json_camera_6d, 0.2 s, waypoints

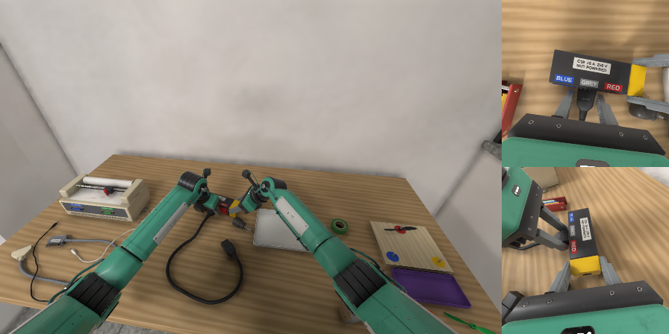R -61 156 875, -66 40 63, 38 -54 75, 55. L -158 172 872, 14 56 82, 92 22 -31, 44. Camera 1477, 0 -81 -58
{"right": {"position": [-0.061, 0.156, 0.875], "rotation": [-0.640, -0.740, -0.205, 0.385, -0.540, 0.749], "gripper": 0.055}, "left": {"position": [-0.158, 0.172, 0.872], "rotation": [0.358, -0.799, 0.483, 0.923, 0.224, -0.314], "gripper": 0.044}}

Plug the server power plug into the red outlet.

{"right": {"position": [-0.061, 0.171, 0.883], "rotation": [-0.653, -0.733, -0.191, 0.384, -0.538, 0.750], "gripper": 0.045}, "left": {"position": [-0.157, 0.174, 0.877], "rotation": [0.351, -0.804, 0.480, 0.925, 0.218, -0.311], "gripper": 0.004}}
